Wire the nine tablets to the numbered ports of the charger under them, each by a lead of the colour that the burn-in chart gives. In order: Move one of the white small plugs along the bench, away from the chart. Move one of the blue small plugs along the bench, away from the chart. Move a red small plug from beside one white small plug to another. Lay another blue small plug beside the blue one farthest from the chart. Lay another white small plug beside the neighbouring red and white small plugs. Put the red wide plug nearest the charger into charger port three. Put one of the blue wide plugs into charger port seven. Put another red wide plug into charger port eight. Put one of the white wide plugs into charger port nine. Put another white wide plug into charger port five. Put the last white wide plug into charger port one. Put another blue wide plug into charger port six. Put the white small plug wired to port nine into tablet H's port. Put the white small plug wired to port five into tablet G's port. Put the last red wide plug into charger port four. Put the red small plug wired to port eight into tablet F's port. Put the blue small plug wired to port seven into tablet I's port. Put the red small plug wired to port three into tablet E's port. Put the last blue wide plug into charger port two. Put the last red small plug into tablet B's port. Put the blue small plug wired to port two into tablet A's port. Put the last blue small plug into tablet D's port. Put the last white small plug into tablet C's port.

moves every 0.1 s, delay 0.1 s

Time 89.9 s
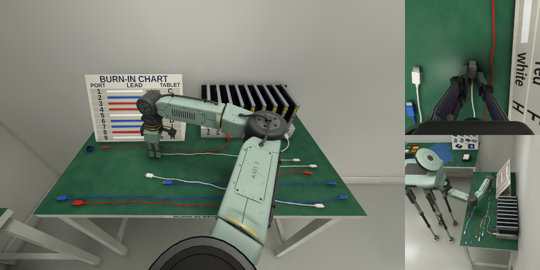C543 R448632370487599501505500600016e539572334 E500543

hold
hold
R504494501
R512481501
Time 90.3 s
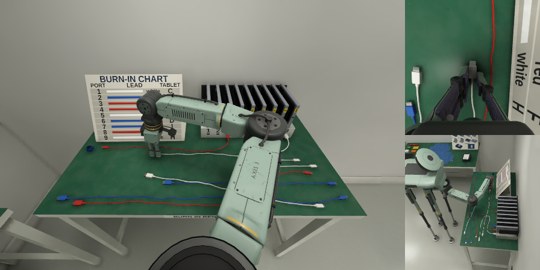C543 R448632370487599501505500600015e539572333 E500543

R525473502500501500500
R543474505500503500500e530489481
R555482509499504500500e537493475
R560490511499504500500e536497473
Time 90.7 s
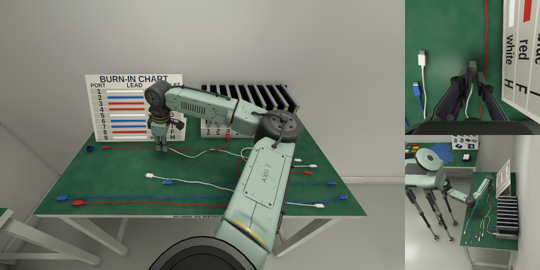C543 R456624371487599502506499600015e548568328 E500543

R562495512500504500500e534501472
R562496511500505500500e530500472
R565497509499510500500e529500470
R564497506500517500500e528501468
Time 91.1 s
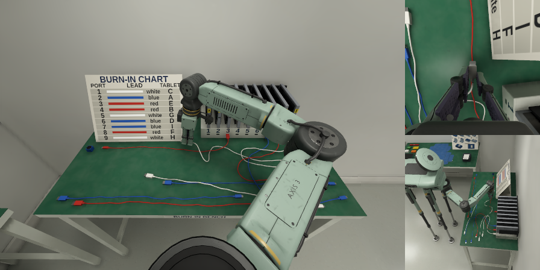C543 R487619377486599502514500599015e563568316 E500543

R559497503501523500500e525499468
R553497499501529501500e522497468
R544498496500530501500e519496469
R539498494501531501500e516496471
